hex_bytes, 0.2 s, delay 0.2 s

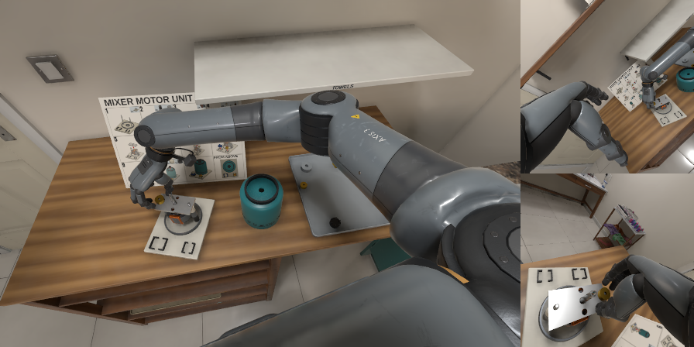R -280 561 333, 0 100 1, -79 1 -62, 35, tips 17 21 124, 26 72 125, 6 73 124, -13 40 67. L -423 103 136, -1 100 0, -1 0 -100, 96, tips 17 13 122, 29 -106 123, 6 -107 125, -18 -107 121. Base. Head -20 54. Camera 1590, 0 80 59, 100 0 0

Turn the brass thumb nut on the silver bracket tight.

80080380B8057FC58FC698018188007F67DA8008007D7800800800800800800800800800800000800800800800800800800800800800800800800800800800800
